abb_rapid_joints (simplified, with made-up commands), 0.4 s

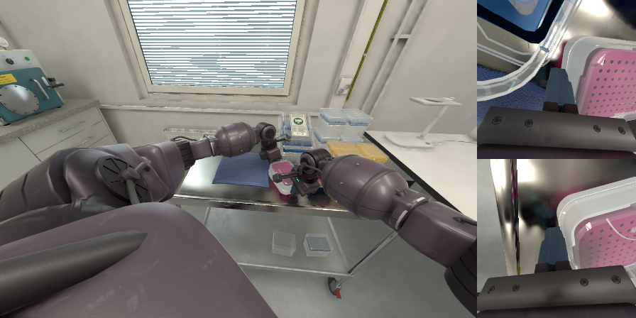R joints 91 -1 -78 52 -102 68 -86, 611 248 876, 7 20 -98, 37 90 21, 0. L joints 40 58 -22 83 75 -79 -7, 665 400 877, 18 -29 -94, -42 -89 20, 0. Torso joints 213. Camera 178 67 1337, 51 62 -60, 77 -64 0
T_ROB_R: MoveAbsJ [90.7,-0.6,-78.2,52.3,-101.7,67.6,-86.2], v10, fine, tool0;
T_ROB_R: g_MoveTo 0.0;
T_ROB_L: MoveAbsJ [39.5,57.5,-22.2,83.3,75.3,-78.6,-7.3], v10, fine, tool0;
T_ROB_L: g_MoveTo 0.0;
Set_torso [213.4];

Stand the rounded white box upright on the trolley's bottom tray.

T_ROB_R: MoveAbsJ [92.3,7.4,-77.8,70.5,-102.2,70.8,-77.1], v200, fine, tool0;
T_ROB_L: MoveAbsJ [35.2,61.7,-19.2,97.7,77.0,-81.2,3.4], v200, fine, tool0;
T_ROB_L: g_MoveTo 0.4;
